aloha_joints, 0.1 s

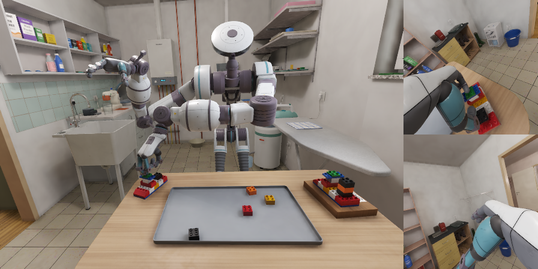R joints 22 59 46 136 -138 78 -99, 567 -548 495, 82 20 -54, 45 -80 39, 119, tips 21 -14 152, 30 130 154, 6 130 155. L joints 101 -7 -90 83 45 -79 73, 638 -382 84, -6 3 -100, -93 36 7, 26, tips 24 -27 133, 24 -90 138, 9 -55 93. Torso joints 468. Camera 1380 -53 482, -95 -12 -29, -11 99 -5
[1.761, -0.129, -1.574, 1.453, 0.785, -1.384, 1.268, 0.21, 0.024, -0.027, 0.133, 0.024, -0.090, 0.138, 0.009, -0.055, 0.093, 0.380, 1.034, 0.806, 2.366, -2.415, 1.355, -1.730, 1.00, 0.021, -0.014, 0.152, 0.030, 0.130, 0.154, 0.006, 0.130, 0.155, 0.468]

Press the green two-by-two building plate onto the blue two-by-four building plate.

[1.776, -0.131, -1.568, 1.451, 0.811, -1.393, 1.263, 0.22, 0.024, -0.027, 0.134, 0.024, -0.092, 0.139, 0.009, -0.055, 0.093, 0.378, 1.032, 0.806, 2.367, -2.417, 1.355, -1.731, 1.00, 0.021, -0.014, 0.152, 0.030, 0.130, 0.154, 0.006, 0.130, 0.155, 0.469]
